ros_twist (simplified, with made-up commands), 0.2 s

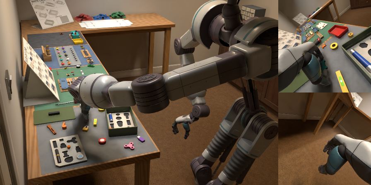R 74 -415 515, 0 -1 -100, 50 -86 1, 60, tips 21 18 153, 30 98 155, 6 98 154. L 703 -228 849, 1 0 -100, 9 100 1, 28, tips 24 -24 133, 25 -92 134, 8 -54 93. Base. Camera 806 1131 1676, -24 -86 -45, -97 26 2

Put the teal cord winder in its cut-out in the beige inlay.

right_twist: {linear: {x: 0.000, y: 0.000, z: 0.000}, angular: {x: 0.00, y: 0.00, z: 0.00}}
right_gripper: {position: 0.060}
right_thumb: {thumb_x: 0.000, thumb_y: 0.000, thumb_z: 0.000}
right_index: {index_x: 0.000, index_y: 0.000, index_z: 0.000}
right_middle: {middle_x: 0.000, middle_y: 0.000, middle_z: 0.000}
left_twist: {linear: {x: -0.001, y: 0.001, z: 0.002}, angular: {x: 0.00, y: 0.00, z: 0.00}}
left_gripper: {position: 0.029}
left_thumb: {thumb_x: 0.000, thumb_y: 0.000, thumb_z: 0.000}
left_index: {index_x: 0.000, index_y: -0.003, index_z: 0.007}
left_middle: {middle_x: 0.000, middle_y: 0.000, middle_z: 0.000}
cmd_vel: {linear: {x: 0.000, y: 0.000}, angular: {z: 0.00}}
